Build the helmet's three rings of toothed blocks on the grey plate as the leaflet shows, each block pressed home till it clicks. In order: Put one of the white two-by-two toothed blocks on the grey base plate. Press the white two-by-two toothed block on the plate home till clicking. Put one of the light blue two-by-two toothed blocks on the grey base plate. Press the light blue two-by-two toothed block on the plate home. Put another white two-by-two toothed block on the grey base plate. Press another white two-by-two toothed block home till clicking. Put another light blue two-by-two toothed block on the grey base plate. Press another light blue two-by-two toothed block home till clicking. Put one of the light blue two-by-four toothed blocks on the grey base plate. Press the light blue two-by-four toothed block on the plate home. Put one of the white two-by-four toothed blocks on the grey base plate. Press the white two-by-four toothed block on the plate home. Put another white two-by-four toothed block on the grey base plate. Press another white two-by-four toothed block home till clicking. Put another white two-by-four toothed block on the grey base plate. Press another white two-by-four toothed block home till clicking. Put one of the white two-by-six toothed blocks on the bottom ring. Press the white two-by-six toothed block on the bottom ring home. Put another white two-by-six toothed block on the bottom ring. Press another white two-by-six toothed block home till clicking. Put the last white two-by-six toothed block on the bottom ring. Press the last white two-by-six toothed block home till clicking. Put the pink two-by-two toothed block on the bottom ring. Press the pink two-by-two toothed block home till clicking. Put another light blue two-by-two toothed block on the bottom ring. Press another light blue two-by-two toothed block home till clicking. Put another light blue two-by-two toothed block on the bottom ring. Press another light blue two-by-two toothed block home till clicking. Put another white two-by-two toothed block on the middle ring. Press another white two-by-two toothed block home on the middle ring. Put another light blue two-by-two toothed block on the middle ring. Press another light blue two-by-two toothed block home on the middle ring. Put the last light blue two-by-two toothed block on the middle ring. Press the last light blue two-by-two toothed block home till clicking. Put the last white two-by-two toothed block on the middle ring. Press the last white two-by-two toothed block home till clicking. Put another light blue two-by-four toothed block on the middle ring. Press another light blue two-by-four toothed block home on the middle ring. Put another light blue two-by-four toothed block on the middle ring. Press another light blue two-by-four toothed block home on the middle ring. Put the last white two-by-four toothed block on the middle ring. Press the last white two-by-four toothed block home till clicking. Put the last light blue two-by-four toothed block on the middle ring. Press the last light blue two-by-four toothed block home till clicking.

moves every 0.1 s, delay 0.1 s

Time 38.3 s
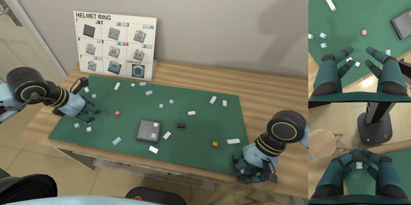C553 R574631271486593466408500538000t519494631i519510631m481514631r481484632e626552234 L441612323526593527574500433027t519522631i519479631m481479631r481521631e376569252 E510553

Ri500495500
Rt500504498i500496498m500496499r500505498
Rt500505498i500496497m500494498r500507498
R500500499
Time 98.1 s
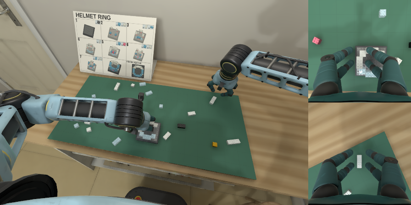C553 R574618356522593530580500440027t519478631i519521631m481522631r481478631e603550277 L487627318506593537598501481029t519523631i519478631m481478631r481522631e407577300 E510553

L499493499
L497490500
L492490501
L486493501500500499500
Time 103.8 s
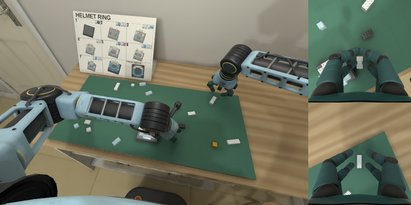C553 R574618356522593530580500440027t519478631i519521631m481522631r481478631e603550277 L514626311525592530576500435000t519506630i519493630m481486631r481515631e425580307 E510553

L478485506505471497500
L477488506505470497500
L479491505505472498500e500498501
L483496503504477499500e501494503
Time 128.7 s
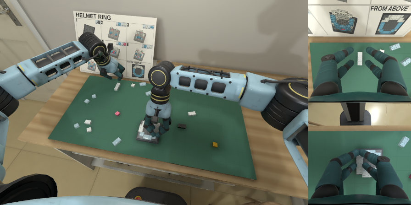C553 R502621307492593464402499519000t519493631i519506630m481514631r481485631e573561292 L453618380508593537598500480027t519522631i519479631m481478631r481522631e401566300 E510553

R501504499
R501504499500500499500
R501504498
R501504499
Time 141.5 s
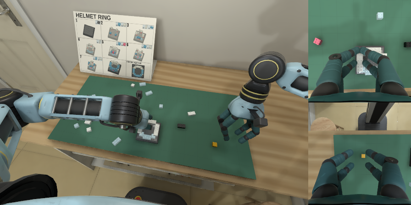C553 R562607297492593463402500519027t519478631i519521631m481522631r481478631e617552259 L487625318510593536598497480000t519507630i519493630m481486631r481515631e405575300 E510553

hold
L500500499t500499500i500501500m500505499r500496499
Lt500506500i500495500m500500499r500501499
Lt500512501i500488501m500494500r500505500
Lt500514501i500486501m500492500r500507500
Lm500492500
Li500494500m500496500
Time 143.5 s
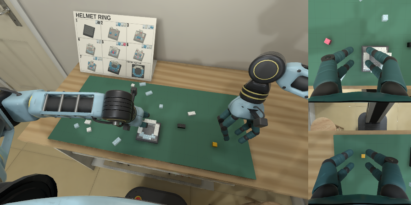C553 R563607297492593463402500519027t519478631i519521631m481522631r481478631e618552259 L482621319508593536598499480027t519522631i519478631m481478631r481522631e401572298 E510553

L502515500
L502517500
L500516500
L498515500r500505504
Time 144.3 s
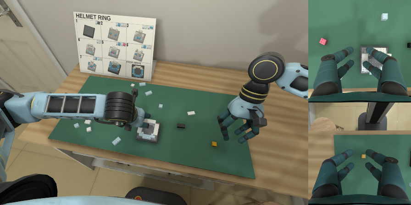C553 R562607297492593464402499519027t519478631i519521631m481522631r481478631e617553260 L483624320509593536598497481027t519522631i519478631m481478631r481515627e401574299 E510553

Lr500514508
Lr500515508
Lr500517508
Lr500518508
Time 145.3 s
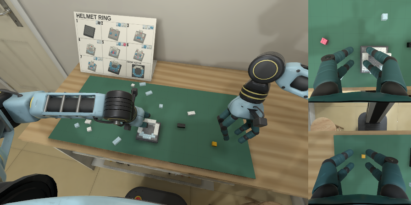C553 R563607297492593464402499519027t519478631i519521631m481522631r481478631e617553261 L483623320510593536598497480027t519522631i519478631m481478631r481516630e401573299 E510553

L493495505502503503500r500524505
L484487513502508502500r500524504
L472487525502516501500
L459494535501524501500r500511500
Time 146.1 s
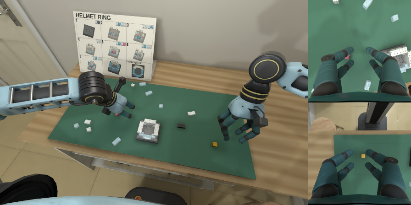C553 R563606297492593464402500519027t519478631i519521631m481522631r481478631e618552259 L467621333519593532587499450027t519522631i519478631m481478631r481531633e386564286 E510553

L487515510
L494511504
L498506500
hold
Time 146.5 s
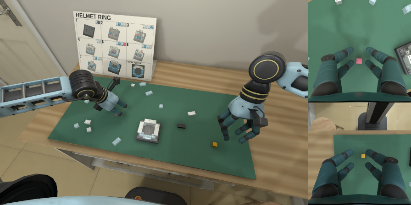C553 R563606297492593463402500519027t519478631i519521631m481522631r481478631e618552259 L461627338523593530580500440027t519522631i519478631m481478631r481522631e384563282 E510553

L500501499
hold
hold
hold
L501506499500502500500t500494500i500505500m500505500r500494500
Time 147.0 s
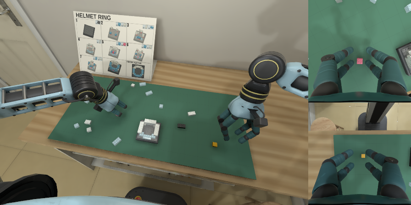C553 R563606297493593463402500519027t519478631i519521631m481522631r481478631e618552259 L460627338522593530580500440027t519522631i519478631m481478631r481522631e384563282 E510553

L501511498500504500500
L501512498t500494500i500505500m500505500r500494500
L500508499t500494500i500505500m500505500r500494500
L500504499t500494500i500505500m500505500r500494500
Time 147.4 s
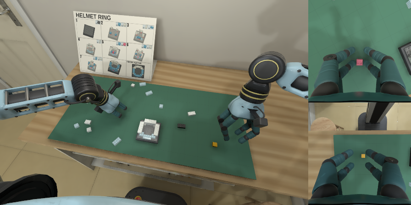C553 R563606297493593463402500519027t519478631i519521631m481522631r481478631e618552259 L461631338523593529578500438016t519516631i519483631m481483631r481516631e384564282 E510553

Lt500494500i500505500m500505500r500494500
Lt500494500i500505500m500499500r500499500
L500501499t500494500i500505500m500500499r500500499
Lt500495500i500505500r500500499
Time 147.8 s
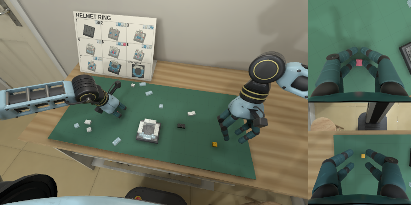C553 R563607297492593464402500519027t519478631i519521631m481522631r481478631e618552260 L461631338523593529578500437003t519508632i519489631m481484632r481514632e384564283 E510553

Li500505500m500501500
Lt500498499i500501499r500498499
Lt500496498i500506497m500506498r500493498
Li500505497m500505498r500494498
L500500499m500505498
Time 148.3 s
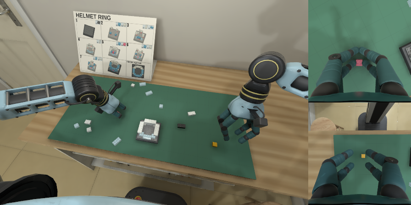C553 R563607297492593463402500519027t519478631i519521631m481522631r481478631e618552260 L461631338523593529578500437000t519505631i519492631m481484631r481514631e384564282 E510553

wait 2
L500498499
L500495499
L501490498501501500500
L503484496501503500500i500504498
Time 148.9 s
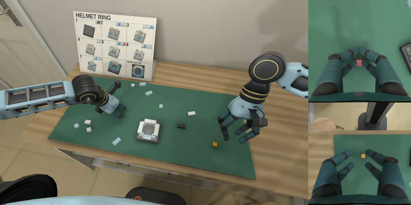C553 R563606297493593463402500519027t519478631i519521631m481522631r481478631e618552259 L461631338523593529578500437000t519505631i519492631m481485631r481513631e384564282 E510553

L510480490500509500500t500498498
L520479482500517500500
L531480473500526500500t500498499
L539483465500533500500
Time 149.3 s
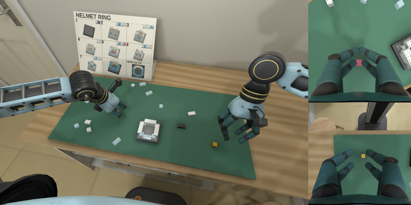C553 R563606297493593463402500519027t519478631i519521631m481522631r481478631e618552259 L464625335526593527572500431000t519505630i519492630m481485631r481513631e384563282 E510553

L543486461500537500500e513502518
L545489459500539500500i500503499
L544492458500539500500
L544495458499539499500
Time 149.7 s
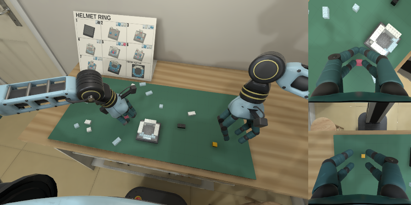C553 R563606297493593463402500519027t519478631i519521631m481522631r481478631e618552259 L477620323534593516540501408000t519505631i519492630m481485631r481513631e387563287 E510553

L541498460499537499500
L536502464499533499500
L528506472500526500500
L519511480500518500500
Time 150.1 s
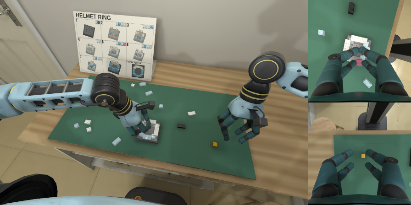C553 R563606297493593463402500519027t519478631i519521631m481522631r481478631e617552259 L491619309537593499497500400000t519505631i519492631m481485631r481513631e395567295 E510553

L511511488500510500500
L505509494
L501506497
L500503499
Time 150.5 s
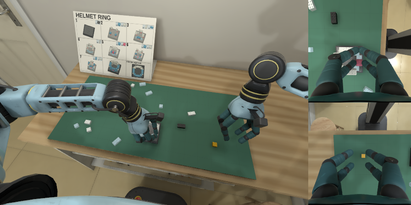C553 R562607296492593463402500519027t519478631i519521631m481522631r481478631e617552259 L496622304536593493481500402000t519505631i519492631m481485631r481513631e400570299 E510553

L500501499500500499500
Lt500498499
hold
hold
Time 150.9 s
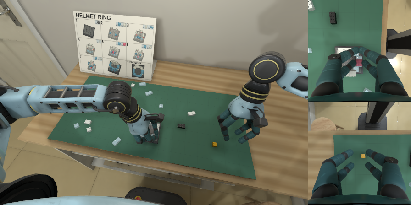C553 R563607296492593463402500519027t519478631i519521631m481522631r481478631e617552259 L497623304537593493481500402000t519505631i519492631m481485631r481513631e400570298 E510553

L499501499499500501500
L499503500
L500503500
L500503499
hold
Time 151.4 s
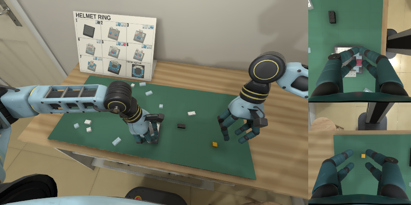C553 R563607296492593463402500519027t519478631i519521631m481522631r481478631e617552259 L496624304536593492481499402000t519505631i519492631m481485631r481513631e401570299 E510553

hold
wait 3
L499500500
L499500501
hold
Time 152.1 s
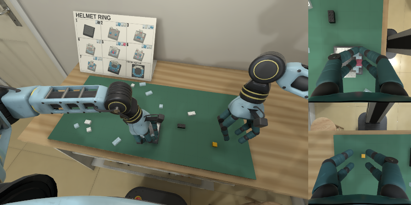C553 R563607296492593463402500519027t519478631i519521631m481522631r481478631e617552259 L496624304536593492481499402000t519505631i519492631m481485631r481513631e401570299 E510553

hold
L500500499
hold
hold
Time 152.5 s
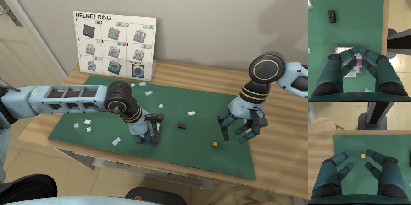C553 R563607297492593463402500519027t519478631i519521631m481522631r481478631e617552259 L496625304536593492481499402000t519505631i519492631m481485631r481513631e400570299 E510553

Lt500500499i500501499m500504499r500496499
Lt500507500i500495500m500500499r500501499
Lt500515500i500488500m500495500r500507500
Lt500516501i500486501m500494500r500508500
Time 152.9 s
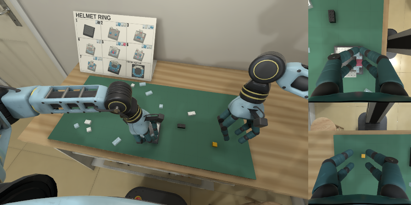C553 R563607297492593463402500519027t519478631i519521631m481522631r481478631e617552259 L496625304536593492481499402000t519507630i519491630m481485631r481514631e401570299 E510553

Lm500494501r500507501
Li500495500r500504500
Lm500499500
Lt500499500
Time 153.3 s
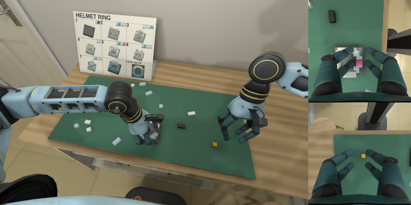C553 R562607296492593463402500519027t519478631i519521631m481522631r481478631e617552259 L496625304536593492481499402028t519522631i519478631m481478631r481521631e401570299 E510553

L500498499t500499500
L500496499
L499492498
L499489497
L498489492
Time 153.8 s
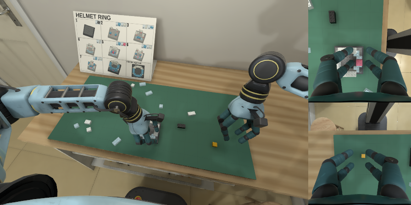C553 R563607296492593463402500519027t519478631i519521631m481522631r481478631e617552259 L496624304536593492481499402027t519521631i519478631m481479631r481522631e400570299 E510553

L497493486
L496497483
L496501486
L498504491
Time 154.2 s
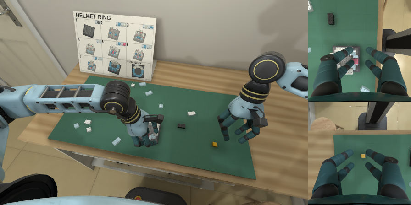C553 R562607296492593463402500519027t519478631i519521631m481522631r481478631e617552259 L496621301536593492481500402027t519521631i519478631m481479631r481522631e399569298 E510553

L499506495
L500509498
L501513499
L501514499m500499501
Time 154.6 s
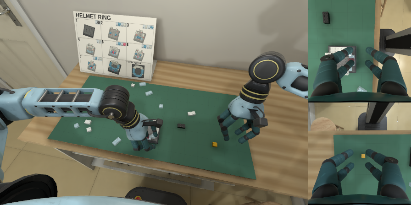C553 R563607297492593463402500519027t519478631i519521631m481522631r481478631e617552259 L495622299537593493481500402027t519521631i519478631m481479630r481522631e399570297 E510553

L501513499500500500500m500497502
hold
L500511498m500496504
Lm500495505
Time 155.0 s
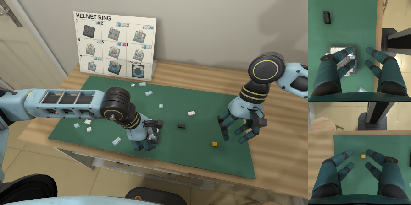C553 R563607297492593464402499519027t519478631i519521631m481522631r481478631e617553260 L495624300536593495481502402027t519521631i519478631m481481628r481522631e399571298 E510553

L499510498497500499500m500494506
Lm500493506
Lm500492506
L500510497m500491506
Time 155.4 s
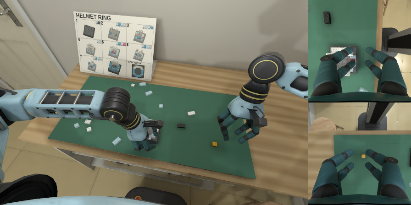C553 R563607297492593464402499519027t519478631i519521631m481522631r481478631e617553260 L495624300536593496480503402027t519521631i519478631m481482629r481522631e399570298 E510553

L500503498m500490506
L498494499m500489506
L489484505496496499500
L476476513497492499500m500490504
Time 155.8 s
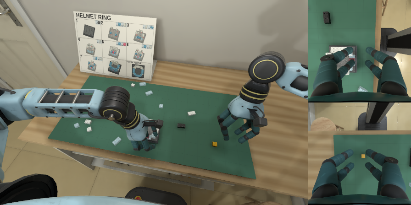C553 R563607297492593463402500519027t519478631i519521631m481522631r481478631e617552260 L495622299536593494481502402027t519521631i519478631m481478633r481522631e399570298 E510553

L458476521499487499500m500496501
L444482526500483499500m500504497
L435491529500480500500m500506496
L432496529500479500500
